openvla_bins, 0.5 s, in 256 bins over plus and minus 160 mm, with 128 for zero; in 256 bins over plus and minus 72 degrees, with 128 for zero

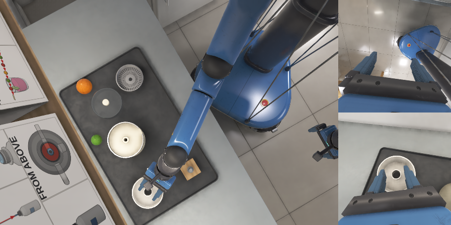R -72 281 1261, -41 65 64, -82 -57 5, 50. L 552 108 1297, -2 13 99, -46 -88 11, 94. Base. Camera 1354, 1 -10 -99

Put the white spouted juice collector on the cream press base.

122 139 157 128 128 128 135 128 128 128 128 128 128 255 128 128 128
